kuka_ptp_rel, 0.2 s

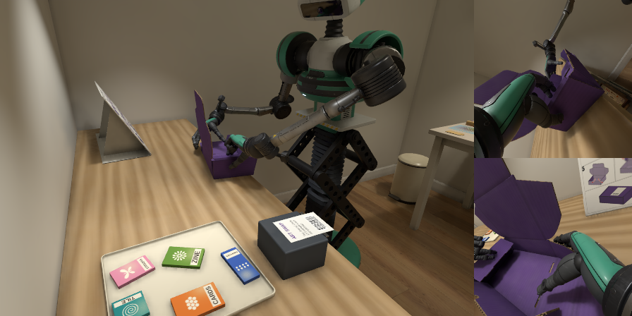R joints -6 24 9 106 77 -55 10, 456 -198 52, 6 85 -53, 100 -7 -1, 96, tips 15 -13 123, 21 108 123, 4 107 125, -12 108 121, -28 105 101. L joints 94 45 -127 95 18 33 22, 465 36 67, 36 -53 -77, 31 84 -44, 48, tips 15 -14 125, 23 -82 125, 7 -73 125, -10 -41 65, -22 -39 59. Torso joints 293. Base. Camera 857 893 475, -40 -83 -39, -90 43 1

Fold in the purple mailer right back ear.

R: GRIP(95.4)
L: GRIP(45.6)
